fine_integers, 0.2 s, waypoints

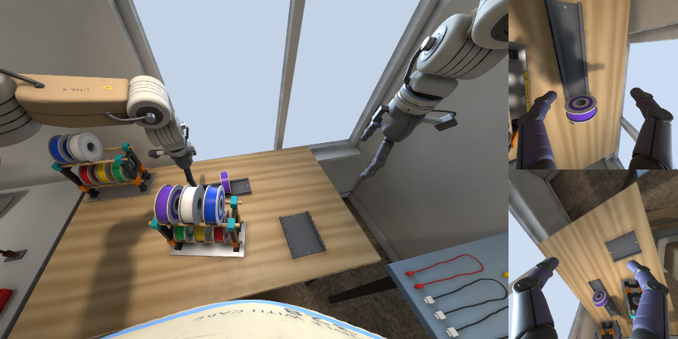R 422 -268 1106, 17 0 -98, -94 29 -17, 107, tips 0 -62 146, 0 62 147. L 503 234 956, 37 9 -93, 90 21 38, 116, tips 0 66 146, 0 -66 147. Base. Camera 99 2 1398, 67 2 -74, 3 -100 0
42159,-26825,110579,-17882,24073,-1591,10719,0,-6217,14618,0,6163,14699,50307,23361,95585,17818,22510,4444,11562,0,6640,14603,0,-6582,14676,0,0,0

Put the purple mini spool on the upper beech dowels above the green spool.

42169,-26920,110553,-17803,24093,-1607,10779,0,-6289,14574,0,6245,14683,50708,14432,90856,17819,22495,4394,11541,0,6675,14615,0,-6613,14681,11,13,-5
